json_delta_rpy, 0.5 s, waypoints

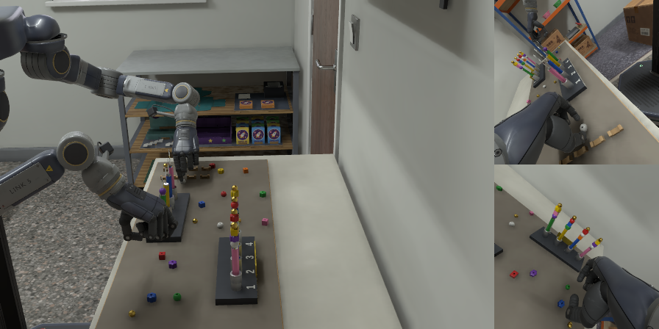R 423 -318 890, 0 0 -100, 100 1 0, 14, tips 17 26 106, 17 68 108, 7 44 74, -10 40 66, -21 39 59. L 424 216 800, 0 0 -100, 0 100 0, 11, tips 15 -28 125, 16 -65 125, 6 -44 75, -10 -40 66, -22 -39 60. Base. Camera 631 -1271 1462, -1 92 -39, 100 0 -3

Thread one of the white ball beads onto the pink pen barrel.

{"right": {"position": {"x": 0.0, "y": 0.2, "z": 0.1}, "thumb": {"thumb_x": 0.0, "thumb_y": 0.1, "thumb_z": 0.0}, "middle": {"middle_x": 0.0, "middle_y": 0.1, "middle_z": -0.4}, "ring": {"ring_x": -0.1, "ring_y": -0.1, "ring_z": 0.0}, "little": {"little_x": 0.2, "little_y": 0.0, "little_z": 0.0}}, "left": {"position": {"x": 0.0, "y": -0.2, "z": -15.2}, "grip": 0.13, "thumb": {"thumb_x": 0.0, "thumb_y": 0.1, "thumb_z": 0.0}, "index": {"index_x": -0.2, "index_y": -0.5, "index_z": 0.0}, "middle": {"middle_x": -0.1, "middle_y": 0.1, "middle_z": -0.1}, "ring": {"ring_x": 0.0, "ring_y": 0.2, "ring_z": 0.6}, "little": {"little_x": 0.9, "little_y": 0.4, "little_z": 0.2}}, "base": {"forward": -0.2, "left": 0.2, "turn_left": 0.0}}
